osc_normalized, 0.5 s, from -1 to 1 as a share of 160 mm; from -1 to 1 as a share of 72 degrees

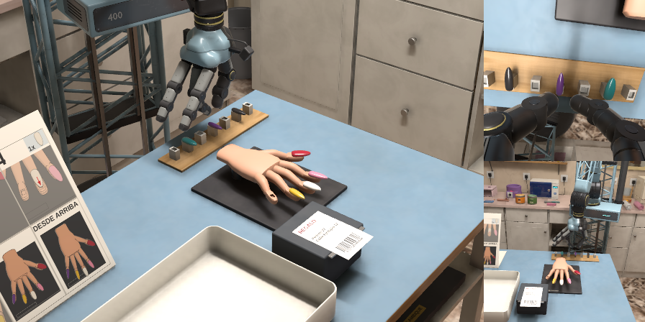R 477 12 912, 1 -2 -100, 36 -93 2, 13, tips 0 -19 175, 30 125 157, 0 17 178, -30 125 157. Camera 1779 -735 1751, -71 44 -55, 54 84 -2

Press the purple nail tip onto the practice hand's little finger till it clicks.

[-0.032, 0.006, -0.066, -0.007, 0.001, -0.030, 0.83, 0.000, 0.000, 0.000, 0.000, 0.000, 0.000, 0.000, 0.000, 0.000, 0.000, 0.000, 0.000]
